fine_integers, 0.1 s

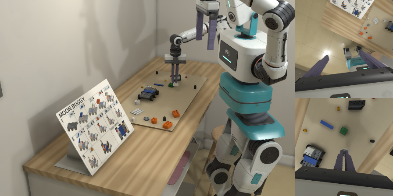R 258 -502 90, 0 0 -100, -98 22 0, 9. L 330 174 530, 0 0 -100, 0 -100 0, 128. Base. Camera 818 1492 923, -17 -89 -42, -98 19 0
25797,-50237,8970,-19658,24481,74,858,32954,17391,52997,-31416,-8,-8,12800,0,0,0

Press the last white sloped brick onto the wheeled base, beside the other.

29932,-48803,9665,-23884,20386,70,587,32975,17365,52988,-31417,-7,0,12800,-1,-1,-1
